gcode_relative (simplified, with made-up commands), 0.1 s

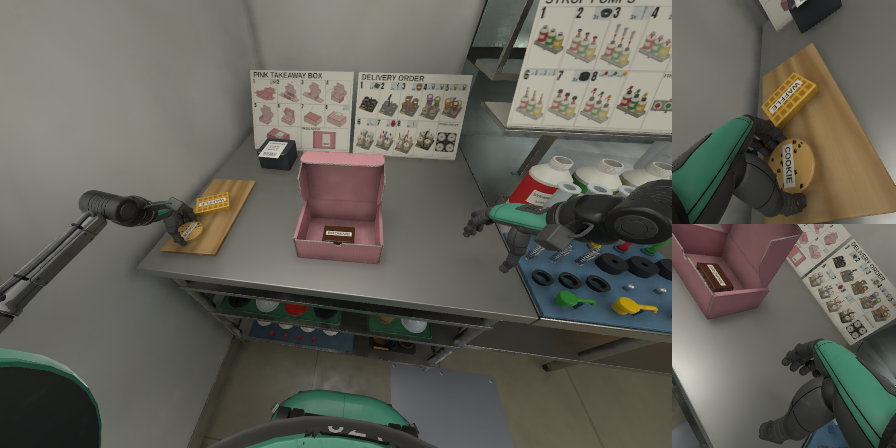R 433 -260 132, 0 0 -100, 90 44 0, 79, tips 15 0 125, 21 94 126, 4 94 125, -13 95 121, -28 95 107. L 488 488 28, 1 0 -100, -97 -25 -1, 68, tips 15 -6 125, 21 -90 125, 4 -89 125, -12 -85 122, -27 -87 110. Base. Head 7 42. Camera 123 10 507, 67 9 -74, 12 -99 -1

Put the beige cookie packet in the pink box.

T1 G91 G1 X0.0 Y0.0 Z0.0 A0.0 B0.0 C0.0 S79.7
T2 G91 G1 X0.0 Y0.0 Z0.0 A0.0 B0.0 C0.0 S53.7
